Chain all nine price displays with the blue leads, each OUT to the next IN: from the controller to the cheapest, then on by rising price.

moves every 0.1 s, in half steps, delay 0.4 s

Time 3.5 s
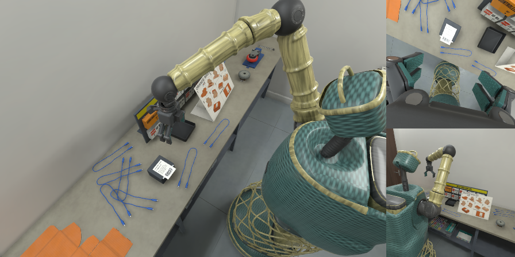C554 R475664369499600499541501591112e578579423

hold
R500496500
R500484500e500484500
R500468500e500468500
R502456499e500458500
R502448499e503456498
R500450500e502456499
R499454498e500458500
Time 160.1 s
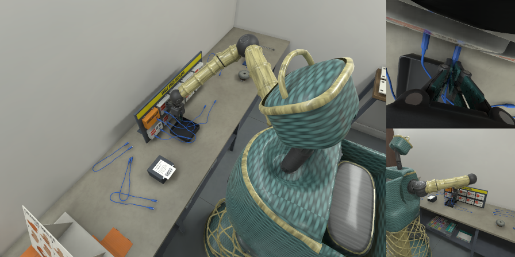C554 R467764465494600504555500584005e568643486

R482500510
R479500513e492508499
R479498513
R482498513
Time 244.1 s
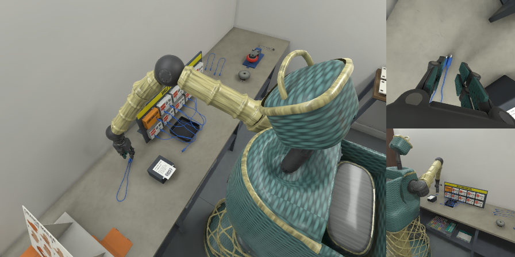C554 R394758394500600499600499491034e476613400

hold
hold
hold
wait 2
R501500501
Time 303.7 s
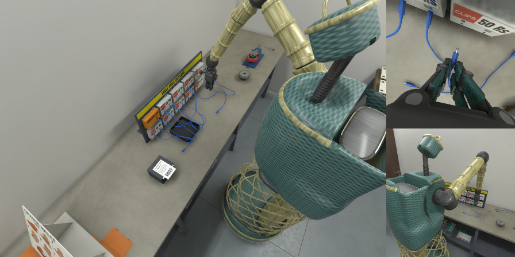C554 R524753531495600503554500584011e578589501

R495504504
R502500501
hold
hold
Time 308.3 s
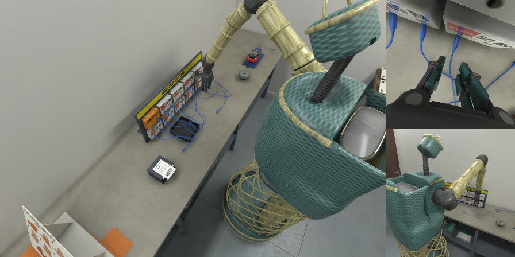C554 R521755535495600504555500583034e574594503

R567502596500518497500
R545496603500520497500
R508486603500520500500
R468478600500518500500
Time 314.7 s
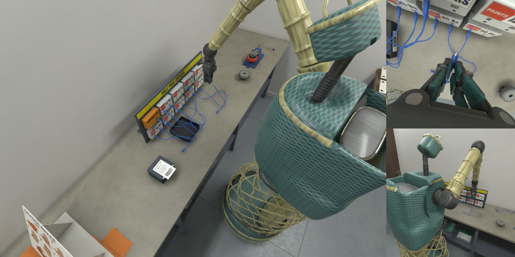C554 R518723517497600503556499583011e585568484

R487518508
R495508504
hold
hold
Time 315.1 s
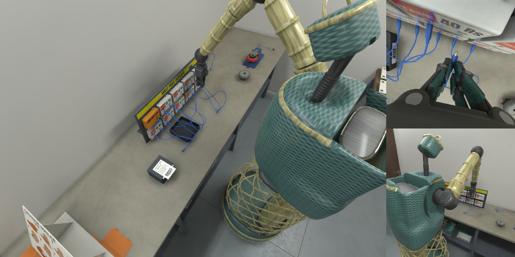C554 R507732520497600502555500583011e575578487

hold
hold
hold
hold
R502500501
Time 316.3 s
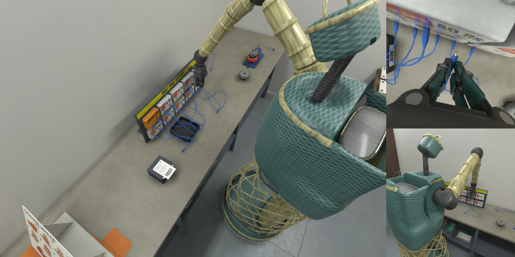C554 R506734521496600503555500583011e573581488

R486498510e495508504
R488498506
R489500505
R488500506
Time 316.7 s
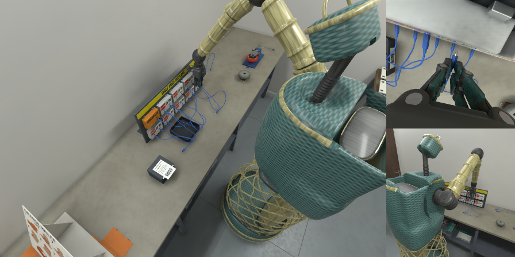C554 R504734522496600503555500583011e572582490

R486498510
R480498515
R480502515
R480500515
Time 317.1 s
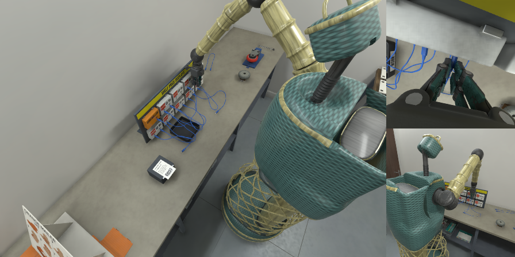C554 R501734524496600503555500583011e571584490

hold
R486500510
hold
hold
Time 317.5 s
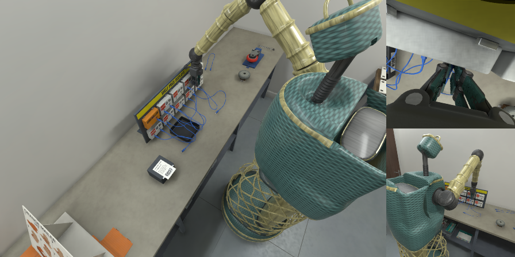C554 R499734525497600502555500584011e571585491

R492500504
R496500502502500504515
hold
R502500501
hold
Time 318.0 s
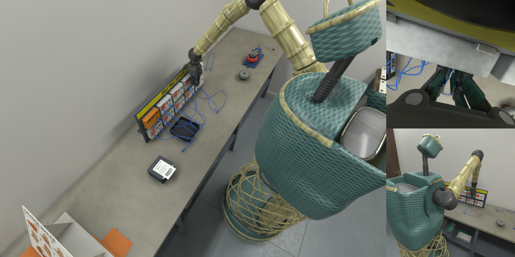C554 R499734525498600502555500583011e570586491

hold
hold
hold
R508492496500500500508
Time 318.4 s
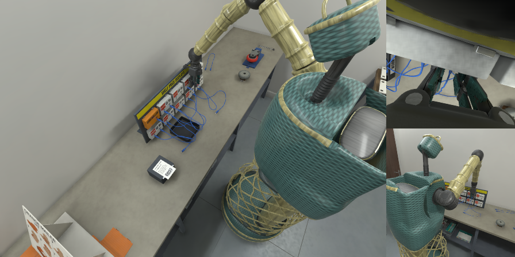C554 R498734525497600502555500584026e570585491

R518482488
R535466478
R554456472
R578446479500494500500
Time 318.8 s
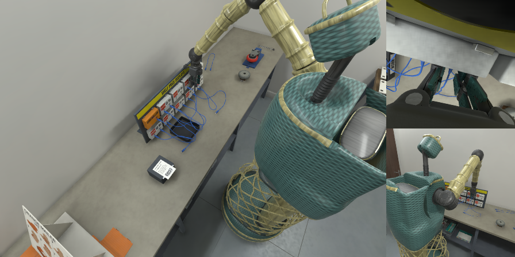C554 R499734525496600503555500584026e571585491

R601446493500486500500
R610462524498474499500
R608484552498464499500
R596506575498456499500
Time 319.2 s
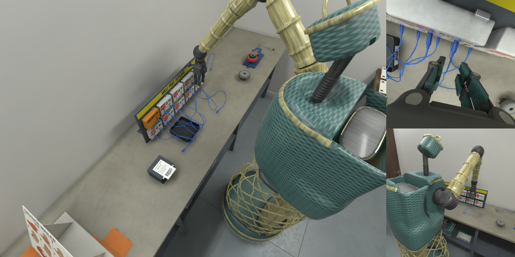C554 R508726521496600503555500584034e577577488

R588518587500452497500
R582524592501450498500e599542589
R573526594500448500500
R562528600500444500500
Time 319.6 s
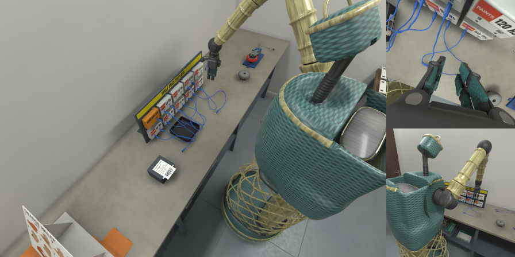C554 R530720527495600502535500594034e597568493

R548530605501444498500
R529528608501444498500
R513528610500442500500
R497526611500442500500
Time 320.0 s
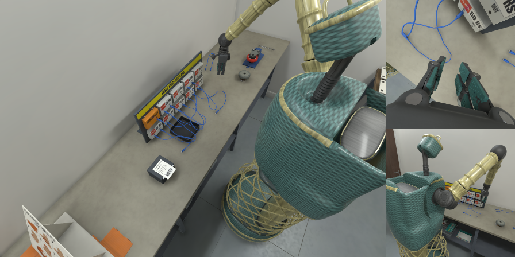C554 R547725547494600499497500600034e619576512

R483526611500442500500
R467524609500442500500
R454524607502444501500
R448524605502446501500
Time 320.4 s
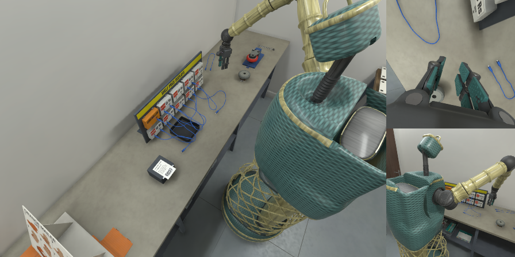C554 R553731571495600497456501590034e634593528

R446526604500448503500
R446534604500452503500e431610522
R450546599502458501500
R455558581502464501500
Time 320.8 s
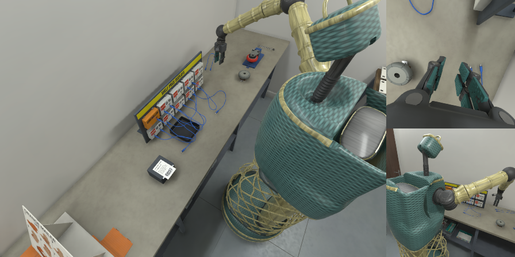C554 R546737595497600495423501563034e632613538

R464564558503472502500
R475564532503482502500
R483556510503490502500
R488540499
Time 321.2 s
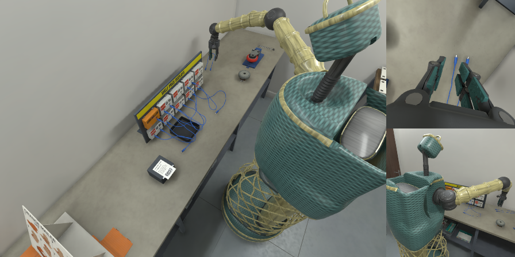C554 R537745618499600493406501534034e616637542

R492524497502498501500
hold
hold
hold
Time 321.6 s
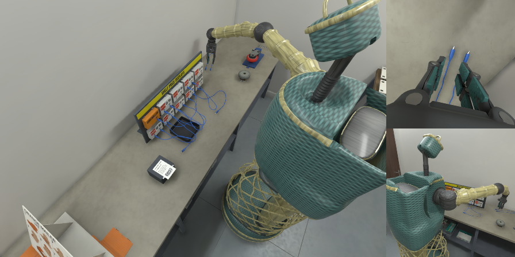C554 R533758624499600494403500522034e605655542

R501500498
hold
hold
hold
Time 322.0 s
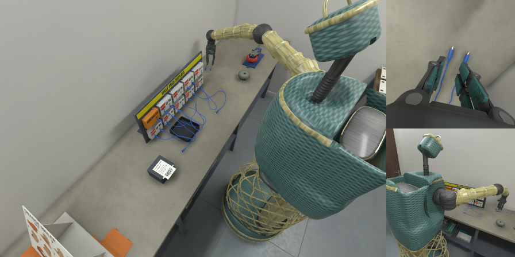C554 R532760624499600494402500522034e604658541

hold
hold
R498496499
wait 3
R501506498500500500489
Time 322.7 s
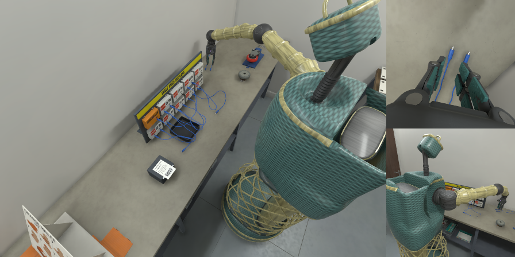C554 R533760624499600494402500522034e604657542

R504514498
R507528497500502500500
R508540499
R506542499
R503536500
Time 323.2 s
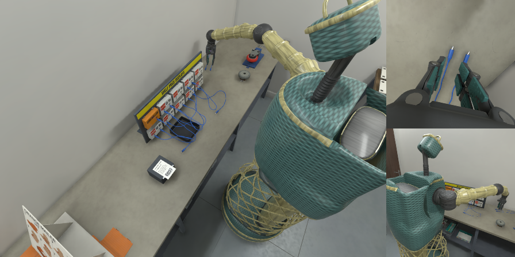C554 R533760624499600494402500522028e604658541

R501524498
R501514498
R498506499
R500504497
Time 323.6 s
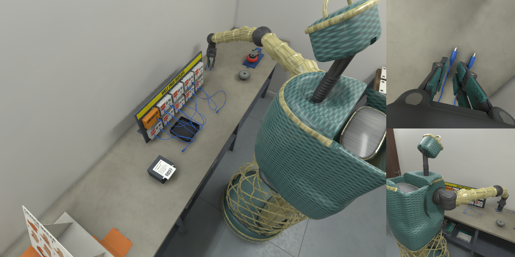C554 R534768624498600494403500523023e603662541

R500502497
hold
hold
R498502499498500499477
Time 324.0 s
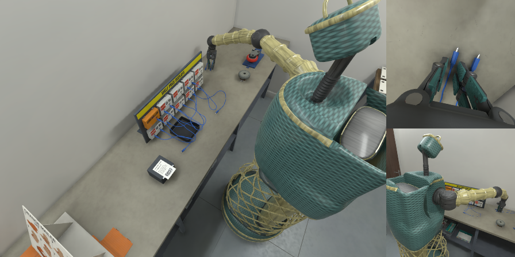C554 R534772624498600494403500523023e602666541

hold
hold
hold
hold
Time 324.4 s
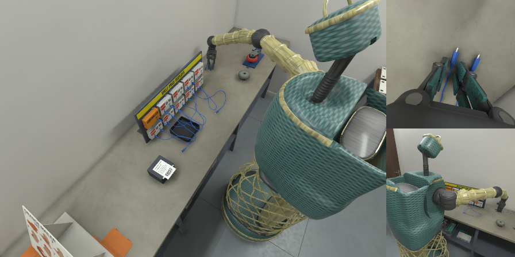C554 R534772624498600494403500523022e603665541

hold
R501488498
R501470498
R501438498502504501500
R501410498500506500500e527438507
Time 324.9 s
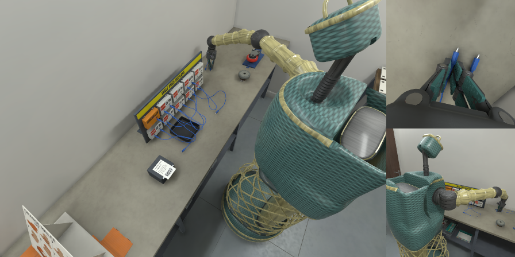C554 R534772624499600494403500523011e602666541

R502386497500512500500
R502376494500516500500
R505370493498520499500
R509370491498522499500
